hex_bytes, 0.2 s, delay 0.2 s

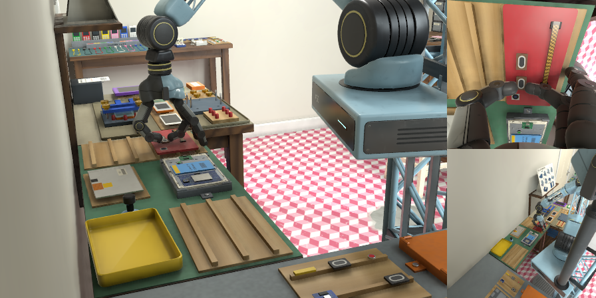R -168 412 1264, 0 100 -1, 96 0 29, 12, tips 0 -19 158, 30 94 177, 0 16 161, -30 95 177. Base. Camera 442, -1 33 94, 100 4 0

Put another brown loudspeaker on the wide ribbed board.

800800800800800800FFF8007DF81680080C801800821817800800800800800800
